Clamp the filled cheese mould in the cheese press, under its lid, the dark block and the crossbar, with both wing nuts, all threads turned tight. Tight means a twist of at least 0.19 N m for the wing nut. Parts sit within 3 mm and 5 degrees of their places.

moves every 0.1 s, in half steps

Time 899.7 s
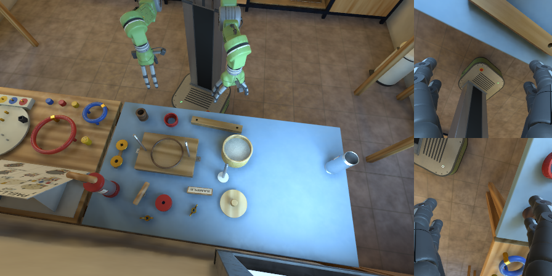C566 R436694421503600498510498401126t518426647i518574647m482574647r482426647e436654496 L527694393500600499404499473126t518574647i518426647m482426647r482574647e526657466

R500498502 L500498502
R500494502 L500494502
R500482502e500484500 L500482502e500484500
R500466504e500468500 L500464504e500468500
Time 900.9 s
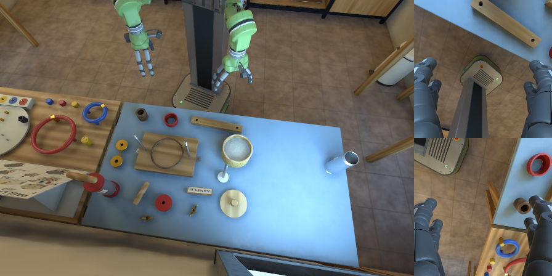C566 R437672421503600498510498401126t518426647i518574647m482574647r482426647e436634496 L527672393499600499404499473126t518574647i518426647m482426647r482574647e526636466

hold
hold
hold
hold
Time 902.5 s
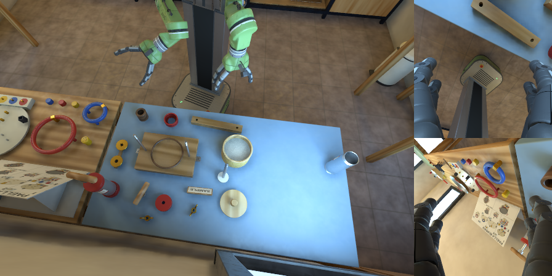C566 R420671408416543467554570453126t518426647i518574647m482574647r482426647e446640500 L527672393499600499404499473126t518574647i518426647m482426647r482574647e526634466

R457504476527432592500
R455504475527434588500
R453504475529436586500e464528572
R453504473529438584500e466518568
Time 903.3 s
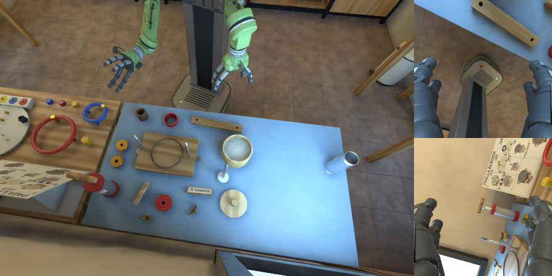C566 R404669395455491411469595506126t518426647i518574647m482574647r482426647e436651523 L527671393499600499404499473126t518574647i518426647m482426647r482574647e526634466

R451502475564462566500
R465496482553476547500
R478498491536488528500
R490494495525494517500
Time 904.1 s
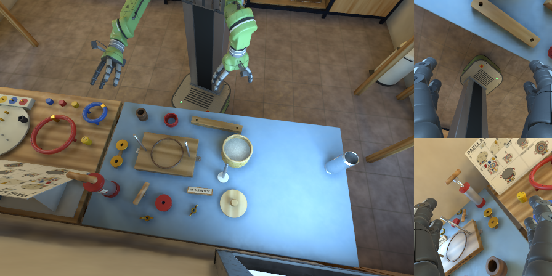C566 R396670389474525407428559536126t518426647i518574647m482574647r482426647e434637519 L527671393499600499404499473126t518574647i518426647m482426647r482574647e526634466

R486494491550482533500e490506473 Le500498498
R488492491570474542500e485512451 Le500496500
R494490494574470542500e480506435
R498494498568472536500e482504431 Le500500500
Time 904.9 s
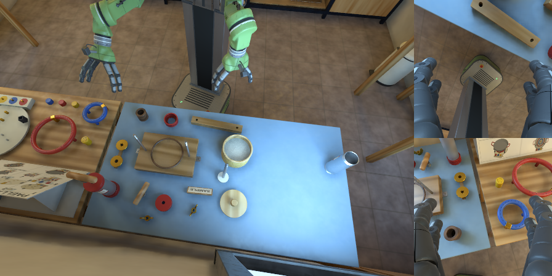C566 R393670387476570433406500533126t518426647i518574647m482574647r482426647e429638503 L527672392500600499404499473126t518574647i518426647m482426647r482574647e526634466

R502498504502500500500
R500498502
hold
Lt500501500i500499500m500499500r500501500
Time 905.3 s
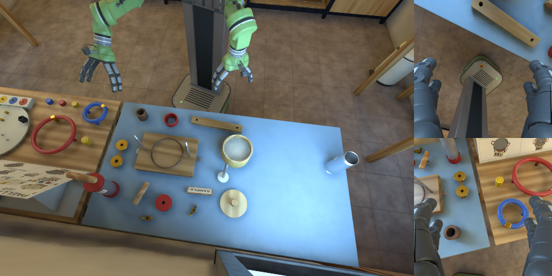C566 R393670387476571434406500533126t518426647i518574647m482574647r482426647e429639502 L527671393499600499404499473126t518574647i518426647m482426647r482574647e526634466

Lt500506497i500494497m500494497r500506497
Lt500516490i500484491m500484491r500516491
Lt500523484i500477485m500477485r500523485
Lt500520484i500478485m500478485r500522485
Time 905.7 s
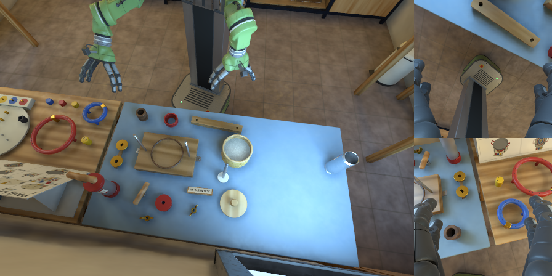C566 R393670387476571434406500533126t518426647i518574647m482574647r482426647e429639502 L527671393499600499404499473126t518593635i518409637m482409637r482591637e526634466

Lt500512489i500485489m500485489r500515489
hold
hold
hold
L494500492494500500500t500496504i500504503m500504503r500496503
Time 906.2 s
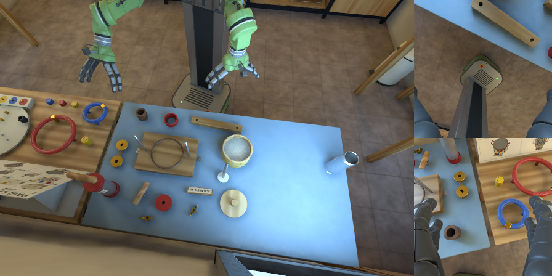C566 R393670387476571434406500533126t518426647i518574647m482574647r482426647e429639502 L527671393499600499404499473126t518600627i518398629m482398629r482602629e526634466

L489502475488502497500t500490509i500511507m500511507r500489507
L477508449478502497500t500497502i500503502m500503502r500497502
L468516424468502496500t500489507i500516510m500516510r500484510
L462524402456504493500t500495504i500502501m500502501r500498501e489540489
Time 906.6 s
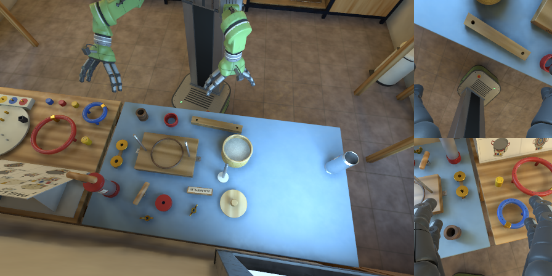C566 R394670387476571434406500533126t518426647i518574647m482574647r482426647e429639502 L524673385501599489404498474126t518594633i518405633m482405633r482595633e525641463

L460530390448506493500t500497503i500503501m500503501r500497501
L471540384442508491500t500502499i500503501m500503501r500497501
L486550387438510490500t500500501i500502501m500502501r500499501
L516566405443512489500t500499501i500501501m500501501r500499501
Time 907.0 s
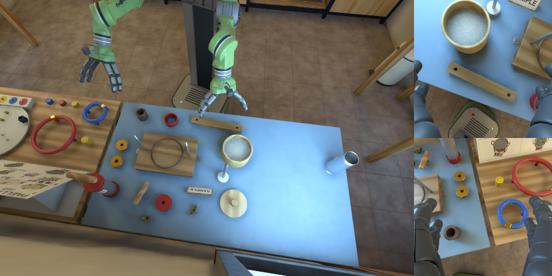C566 R393670387476571434406500533126t518426647i518574647m482574647r482426647e429638502 L517682358505587452402495480126t518590636i518412637m482412637r482589637e523650462

L544578426451512487500
L567576456465512488500
L573566476477510489500
L561546491486506493500
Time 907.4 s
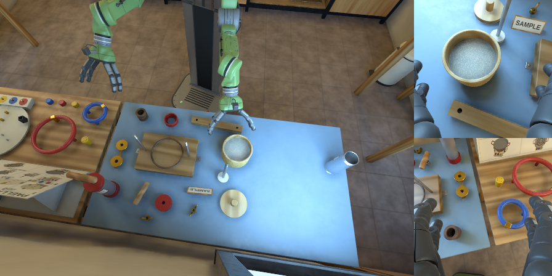C566 R394670387476571434406500533126t518426647i518574647m482574647r482426647e429638502 L528696346507573431401499489126t518589637i518411637m482411637r482589637e525659466

L540528500494504496500
L520512503
L508504504498500500500
hold
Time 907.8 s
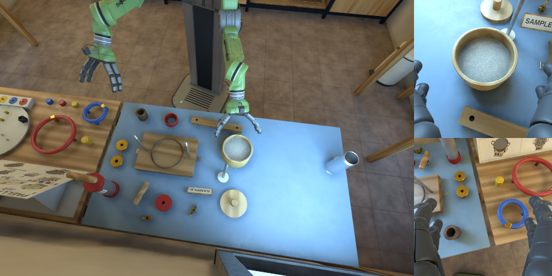C566 R394670387476571434406500533126t518426647i518574647m482574647r482426647e429638502 L534700346506571430400500491126t518589637i518411637m482411637r482589637e526660467

hold
hold
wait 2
L500498504
hold
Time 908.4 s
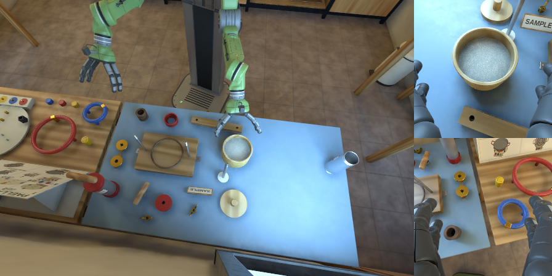C566 R394670387476571434406500533126t518426647i518574647m482574647r482426647e429638502 L534700346506570429400500491126t518589637i518411637m482411637r482589637e526660467

hold
hold
L500502498
L498508492
L499518482
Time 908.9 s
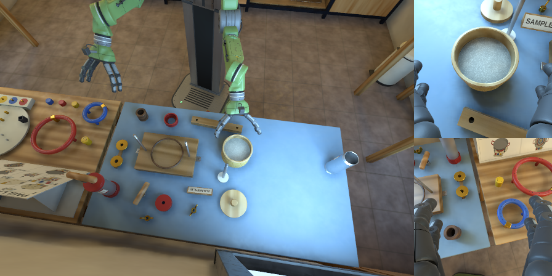C566 R393670387476571434406500533126t518426647i518574647m482574647r482426647e429638502 L534701345507570429400500491126t518589637i518411637m482411637r482589637e526660467

L499526474
L500534466
L500536462
L500536464500502500500
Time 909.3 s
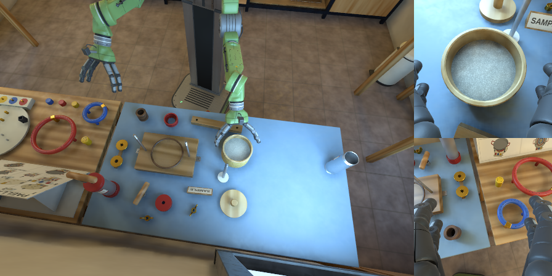C566 R393670387476571434406500533126t518426647i518574647m482574647r482426647e429638502 L534709337506570429400500491126t518589637i518411637m482411637r482589637e527660460

L502530470
L501520480
L501512488
hold
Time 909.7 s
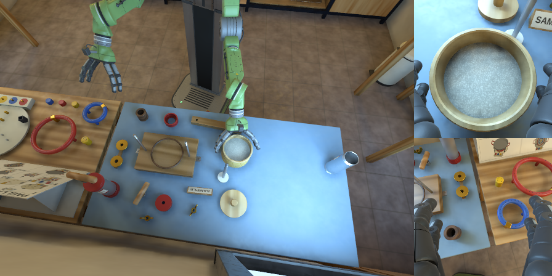C566 R394670387476571434406500533126t518426647i518574647m482574647r482426647e429638502 L534713333506570429400500492126t518589637i518411637m482411637r482589637e527659454

hold
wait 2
Lt500497502i500504502m500504502r500496502
Lt500491506i500509506m500509506r500490506
Lt500488508i500512508m500512508r500488508
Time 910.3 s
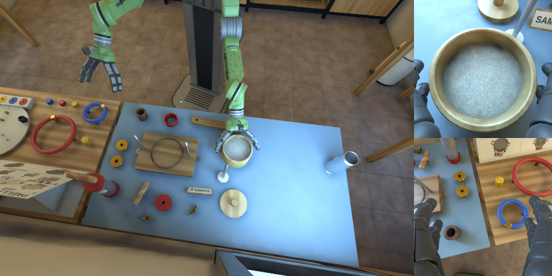C566 R394670387476571434406500533126t518426647i518574647m482574647r482426647e429638502 L534713333506570429400500492126t518586639i518414639m482414639r482586639e527659454

Lt500488507i500511507m500511507r500489507
Lt500490504i500512505m500512505r500489505
Lt500492502i500512503m500512503r500488503
Lt500500499i500508503m500507503r500493503
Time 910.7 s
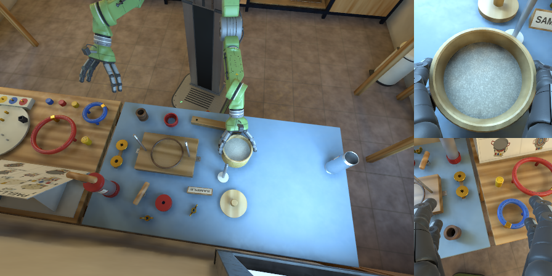C566 R394670387476571434406500533126t518426647i518574647m482574647r482426647e429638502 L534713333506570429400500492126t518574646i518425645m482426646r482574646e527659454

Lt500489503i500525507m500523506r500476506
Lt500476505i500544506m500542505r500458505
Lt500470505i500550504m500547502r500451502
L498500500m500546502r500451502
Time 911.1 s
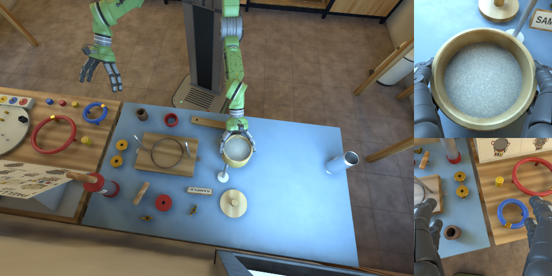C566 R394670387476571434406500533126t518426647i518574647m482574647r482426647e429638502 L534713333506570429400500491124t518571646i518431647m482433649r482568648e527659454

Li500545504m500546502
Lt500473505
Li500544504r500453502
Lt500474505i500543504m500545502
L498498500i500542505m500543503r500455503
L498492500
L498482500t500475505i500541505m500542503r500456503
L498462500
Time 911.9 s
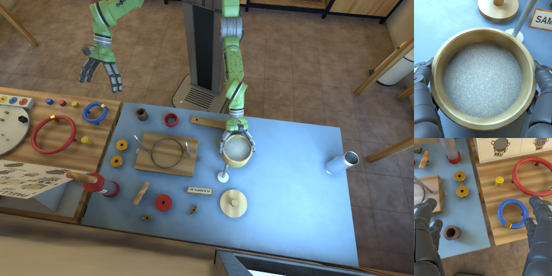C566 R394670387476571434406500533126t518426647i518574647m482574647r482426647e429638502 L534712333506571430400500492123t518571646i518432647m482433649r482568648e527659454

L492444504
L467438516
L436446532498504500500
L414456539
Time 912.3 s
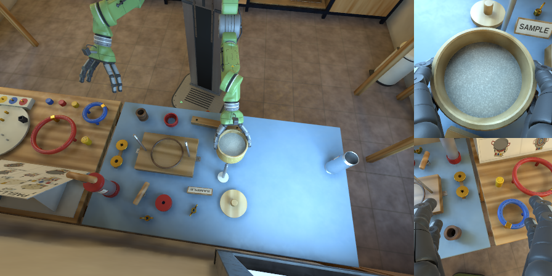C566 R394670387476571434406500533126t518426647i518574647m482574647r482426647e429638502 L525702336505571429400500493123t518571646i518432647m482433649r482568648e525658457

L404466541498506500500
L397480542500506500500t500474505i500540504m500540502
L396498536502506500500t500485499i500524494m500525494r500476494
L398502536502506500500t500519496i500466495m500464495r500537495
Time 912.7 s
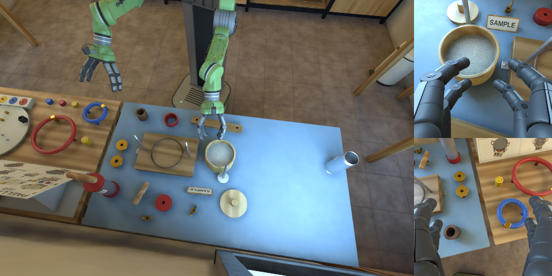C566 R393670387476571434406500533126t518426647i518574647m482574647r482426647e429638502 L505698344503570429400500496051t518542651i518475649m482476649r482523649e521658463

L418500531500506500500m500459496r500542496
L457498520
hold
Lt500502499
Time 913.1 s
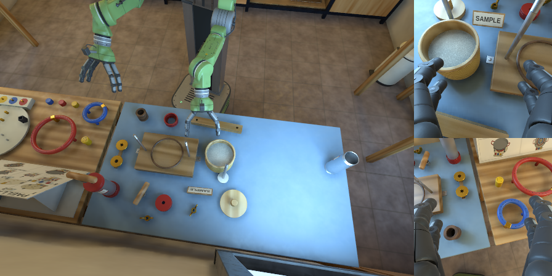C566 R393670387476571434406500533126t518426647i518574647m482574647r482426647e429638502 L496698347502570429400501498114t518566647i518436647m482435647r482565647e519659465

Li500498499
hold
hold
L508498498t500502500i500497500m500498500r500502500
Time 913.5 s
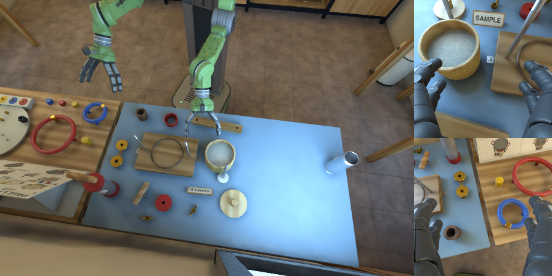C566 R393670387476571434406500533126t518426647i518574647m482574647r482426647e429638502 L497698347501570429400500499116t518566647i518434647m482434647r482566647e519659465

L520500495500498500500t500508500i500492500m500492500r500508500
L539500488498494500500t500512497i500487497m500487497r500513497
L555504481498492500500t500514494i500484493m500484493r500516493
L564506476500492500500t500516491i500485491m500485491r500515491
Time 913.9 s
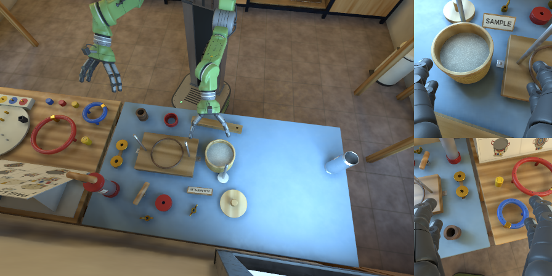C566 R393670387476571434406500533126t518426647i518574647m482574647r482426647e429638502 L505699343504570428400500495126t518580643i518419643m482419643r482581643e520659464

L562508474500492500500
L545506479
L529504488498496500500t500501498
L514500497
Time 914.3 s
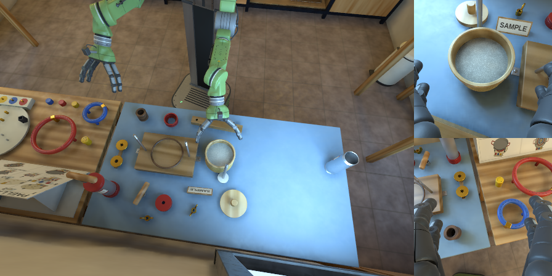C566 R394670387476571434406500533126t518426647i518574647m482574647r482426647e429638502 L513701339506570428400500492126t518590637i518411637m482411637r482589637e522658461

Lt500499500
hold
hold
L498502498
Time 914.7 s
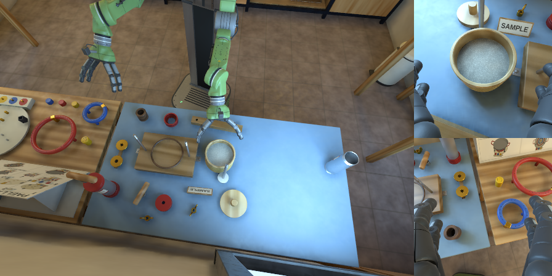C566 R393670387476571434406500533126t518426647i518574647m482574647r482426647e429638502 L514700339506569428400500491126t518589637i518411637m482411637r482589637e522658461

L500508492
L501518484
L501526476
L502532468
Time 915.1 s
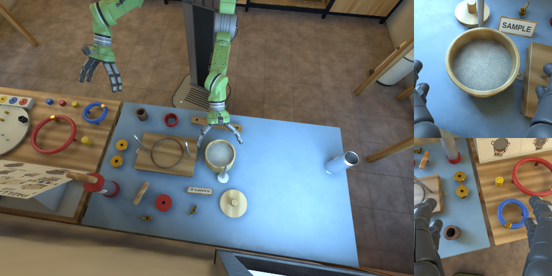C566 R393670387476571434406500533126t518426647i518574647m482574647r482426647e429638502 L514705335506569428400500491126t518589637i518411637m482411637r482589637e521658457

L504536466
L504536468500500500500
L502530472
L501520480
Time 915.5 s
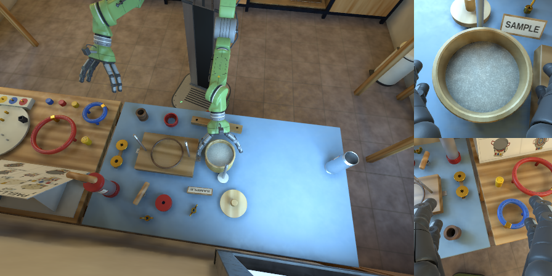C566 R393670387476571434406500533126t518426647i518574647m482574647r482426647e429638502 L515712328507570428400500491126t518589637i518411637m482411637r482589637e521657450

L501512490
L500504498
hold
L502498502
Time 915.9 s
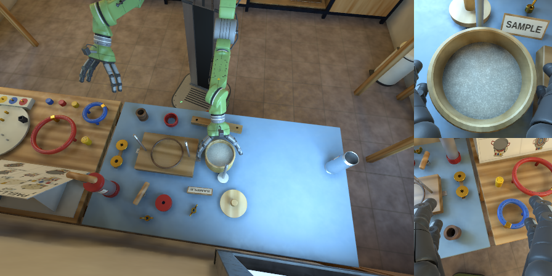C566 R394670387476571434406500533126t518426647i518574647m482574647r482426647e429638502 L515713327506569428400500491126t518589637i518411637m482411637r482589637e521657448

hold
L500498502t500499501i500504502m500503502r500497502
Lt500493505i500509506m500509506r500492506
Lt500489508i500512508m500512508r500488508
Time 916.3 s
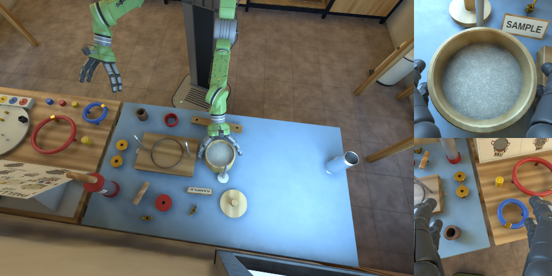C566 R393670387476571434406500533126t518426647i518574647m482574647r482426647e429638502 L515713327506569428400500491126t518585640i518416640m482416640r482585640e521657447

Lt500489507i500511507m500512507r500488507
Lt500490505i500512505m500512505r500487505
Lt500491503i500501500m500512503r500488503
Lt500497500i500502501m500507501r500493501
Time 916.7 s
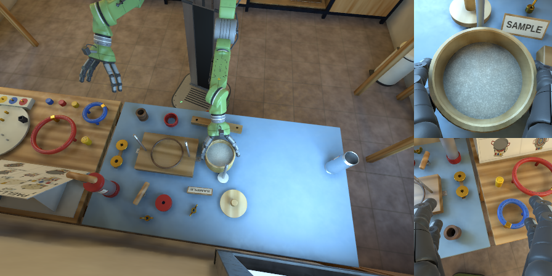C566 R394670387476571434406500533126t518426647i518574647m482574647r482426647e429638502 L515713327506569428400500491126t518573646i518423644m482430646r482570646e521657448

Lt500493502i500520507m500515505r500485505
Lt500481504i500543508m500534506r500467506
Lt500470505i500558505m500551503r500450503
Lt500470505i500553504m500549502r500449502
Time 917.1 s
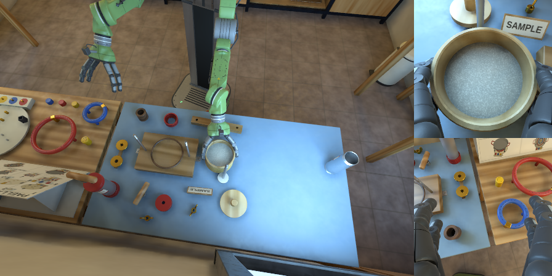C566 R394670387476571434406500533126t518426647i518574647m482574647r482426647e429638502 L515713327507570428400500491123t519571646i518432647m482433648r482569648e521657447

Li500548504
Li500546504m500548502r500449502
hold
Lt500472505i500545504m500547502r500450502
Lt500473505i500543505m500545503r500452503
L502492504
